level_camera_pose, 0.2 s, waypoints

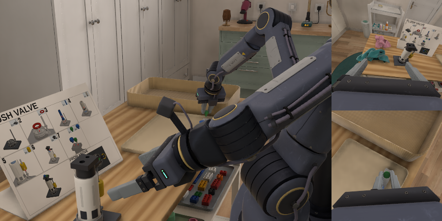R 165 606 1646, -11 86 49, 97 0 22, 19. L -65 369 666, -77 52 37, 39 -8 92, 110. Base. Camera 670, 0 35 94, 100 1 0
R541651662489586549597500522019 L484592417423552537539492592110 B500500500

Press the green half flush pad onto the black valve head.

R541648662489586549597500522009
